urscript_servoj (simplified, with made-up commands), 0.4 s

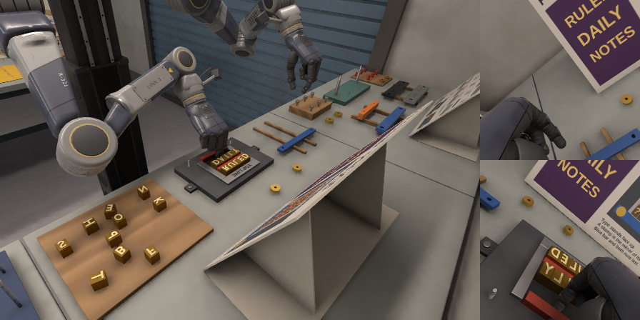R joints -4 45 -88 105 8 -109 95, 328 76 882, 0 1 -100, 100 -4 0, 1, tips 16 35 124, 16 57 125, 6 45 63, -11 43 56, -22 42 51. L joints 86 59 -69 123 56 -89 21, 410 325 1023, 0 0 -100, -100 1 0, 10, tips 15 -29 124, 15 -64 125, 6 -43 74, -10 -40 66, -21 -39 60. Torso joints 605. Base. Camera 771 -351 1305, -51 62 -59, 75 66 5
right: servoj([-0.0627, 0.7876, -1.5390, 1.8376, 0.1470, -1.8961, 1.6660])
right: rq_move(252)
right: set_thumb([0.016, 0.035, 0.124])
right: set_index([0.016, 0.057, 0.125])
right: set_middle([0.006, 0.045, 0.063])
right: set_ring([-0.011, 0.043, 0.056])
right: set_little([-0.022, 0.042, 0.051])
left: servoj([1.5031, 1.0234, -1.2012, 2.1503, 0.9855, -1.5459, 0.3617])
left: rq_move(230)
left: set_thumb([0.015, -0.029, 0.124])
left: set_index([0.015, -0.064, 0.125])
left: set_middle([0.006, -0.043, 0.074])
left: set_ring([-0.010, -0.040, 0.066])
left: set_little([-0.021, -0.039, 0.060])
set_torso([0.605])
set_base([0.000, 0.000, 0.0000])

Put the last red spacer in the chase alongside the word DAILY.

right: servoj([-0.0605, 0.7869, -1.5406, 1.8376, 0.1464, -1.8946, 1.6656])
right: rq_move(239)
right: set_thumb([0.016, 0.031, 0.124])
right: set_index([0.015, 0.061, 0.126])
right: set_middle([0.006, 0.044, 0.064])
right: set_ring([-0.011, 0.044, 0.055])
right: set_little([-0.022, 0.041, 0.051])
left: set_thumb([0.015, -0.028, 0.124])
left: set_middle([0.006, -0.043, 0.075])
left: set_ring([-0.010, -0.041, 0.065])
set_base([0.000, 0.000, -0.0003])
